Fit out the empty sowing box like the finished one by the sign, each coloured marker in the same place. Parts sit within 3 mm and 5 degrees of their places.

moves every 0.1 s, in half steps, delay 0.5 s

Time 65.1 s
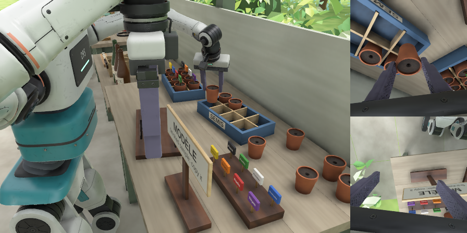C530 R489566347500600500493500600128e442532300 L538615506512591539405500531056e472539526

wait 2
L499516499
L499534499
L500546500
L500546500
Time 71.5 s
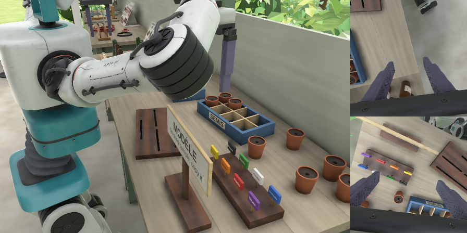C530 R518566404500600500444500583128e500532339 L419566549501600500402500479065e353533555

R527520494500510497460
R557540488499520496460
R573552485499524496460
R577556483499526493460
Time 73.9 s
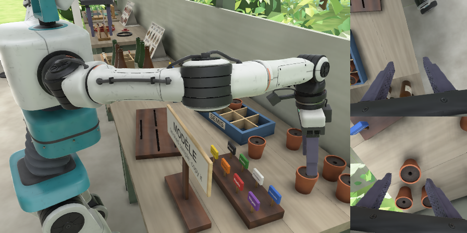C530 R590621389519598494530500595077e513546355 L420566549500600500402500479065e353533555

R503538503
R503544503
R500540500500500500460
R500524500500500500460e501500504
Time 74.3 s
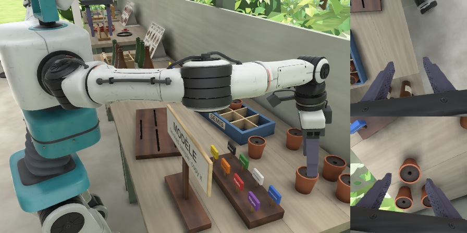C530 R590621389520598494530500595077e513547354 L419566549500600500402500479065e353533555

R500510500500500500460
hold
R497502500
R500502500500500500460
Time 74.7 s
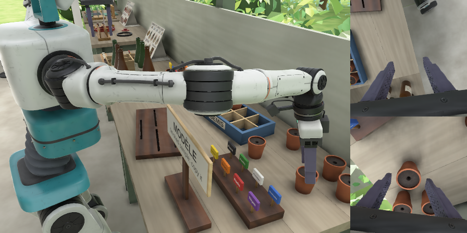C530 R590630389519598494530500595077e514550355 L420566549500600500402500479065e353533555

R500502500500500500490
R500502500500500500490
R500502500500500500490
hold
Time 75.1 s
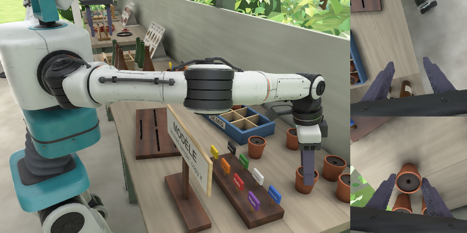C530 R590631390520598494530500595057e514549356 L419566549500600500402500479065e353533555

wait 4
R500490500
R499474501
R495440513
R489414526
R481416550
R473434571
R468454586
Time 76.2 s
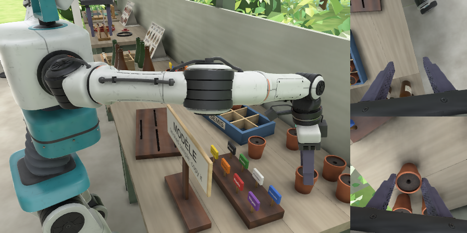C530 R590630390519598494530500595057e514548355 L420566549500600500402500479065e353533555

R464468593
R461482596e509476549
R460490599
R460496599
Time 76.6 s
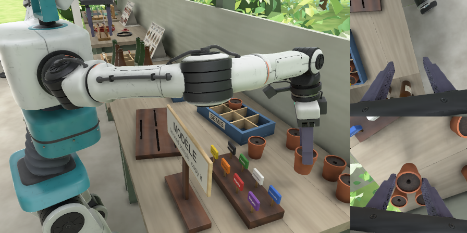C530 R587613398520598494530500595057e514542358 L419566548500600500402500479065e353533555

R460498599
R462502597
R462504597
R462510597
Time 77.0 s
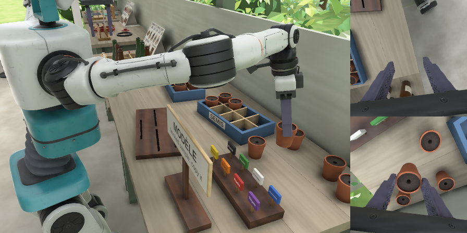C530 R578607419520598493531500595057e516537368 L419566549500600500402500479065e353533555

R464520590
R475532567e498506554
R486538538
R494526517
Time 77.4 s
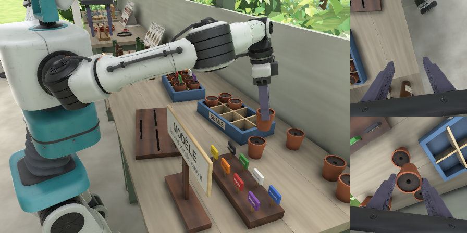C530 R570607441519598493530500595057e517536383 L420566549500600500402500479065e353533555

hold
hold
hold
hold
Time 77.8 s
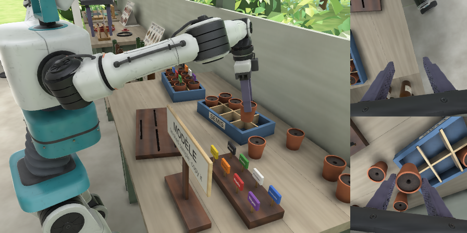C530 R563613458520598493530500595057e517538396 L419566549500600500402500479065e353533555

R499516501
R500534503
R500544503
R501544501
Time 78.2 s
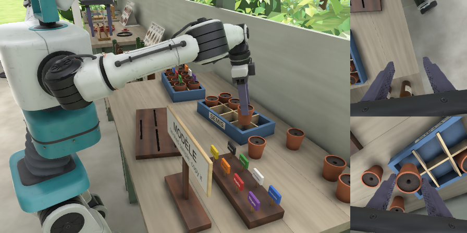C530 R562615459520598494530500595057e517538396 L419566549500600500402500479065e353533555

R500536500
R500526500
R500514500
R500506500
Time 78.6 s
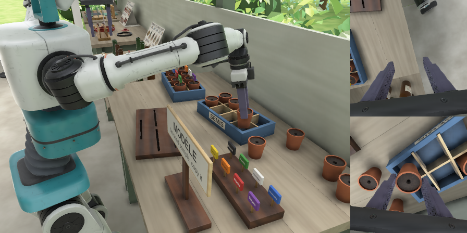C530 R562622460519598494530500595057e518541397 L420566549500600500402500479065e353533555

R500502500
hold
hold
R500500500500502500510
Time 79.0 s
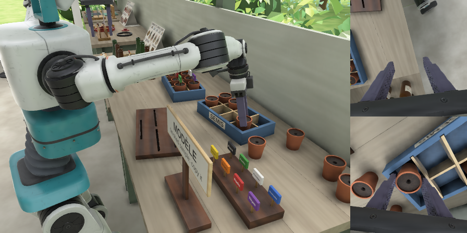C530 R562628460520598494530500595057e518544397 L420566549500600500402500479065e353533555

R500500500500502500508
hold
hold
hold
hold
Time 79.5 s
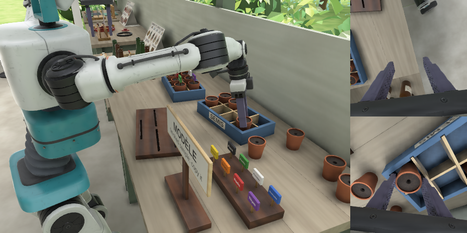C530 R562628460519598494531500595057e518545397 L419566549500600500402500479065e353533555

R500488500
R500464500
R501450483500500503512
R505456455502500509500
R507472431505500514500
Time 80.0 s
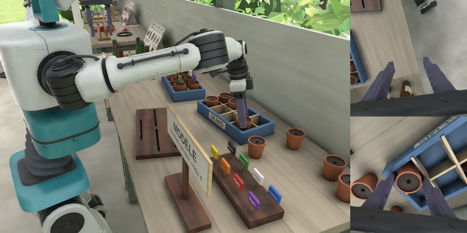C530 R562628460520598494531500595065e518545398 L419566549500600500402500479065e353533555

R509488418506500516500
R508498417505500514500
R508504417504500516500
R506510429502500514500e495506453
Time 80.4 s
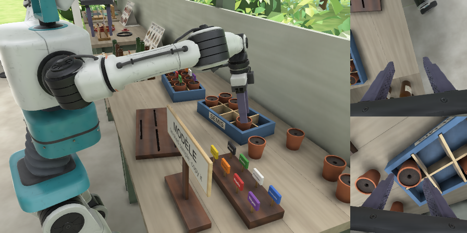C530 R562620457518598494531500595065e518541392 L419566549500600500402500479065e353533555

R505520449501500510500
R504518472501500504500
R502508490500500503500
hold
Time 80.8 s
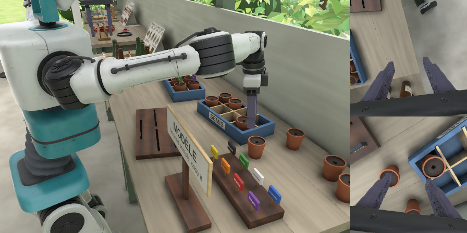C530 R564618439507600499531499595077e518542376 L419566549500600500402500479065e353533555

R500500500500500500500
hold
R500500500
R501512501
